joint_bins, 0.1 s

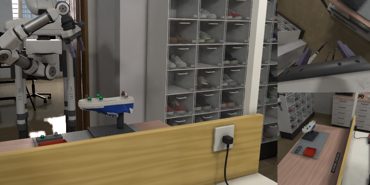R joints 43 109 -45 111 -45 102 36, 524 159 351, -10 32 -94, 78 -56 -27, 87. Torso joints 600. Camera 2117 -28 479, -93 30 -21, 30 95 1

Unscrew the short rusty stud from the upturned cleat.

126 132 117 117 123 130 130 169 128
